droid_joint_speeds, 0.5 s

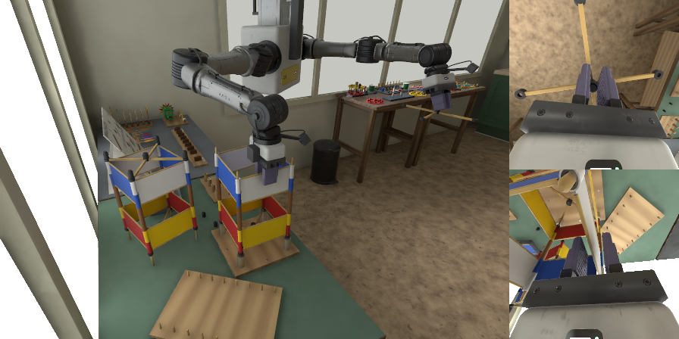R joints 64 100 -76 87 95 -80 -68, 317 -709 301, -1 0 -100, 82 -57 -1, 26. L joints 92 -12 -86 35 84 -66 10, 706 -143 391, 37 -29 -88, -62 -79 1, 14. Torso joints 402. Camera 598 -1286 676, -42 77 -48, 88 48 -1

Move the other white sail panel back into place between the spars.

[0.06, 0.17, 0.19, 0.22, 0.03, -0.25, -0.04, 0.73, 0.00, 0.01, 0.00, 0.02, 0.00, 0.00, 0.01, 1.00, 0.000]
